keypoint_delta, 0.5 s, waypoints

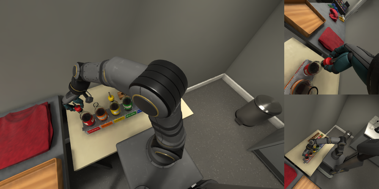R -299 499 268, 0 100 0, -97 1 -26, 20, tips 12 21 104, 19 54 105, 3 53 105. Base. Camera 733, 0 83 56, 100 0 0

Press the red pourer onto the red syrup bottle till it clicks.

R501527500485500496513500503t504525492i498482493m501492497 B500500500
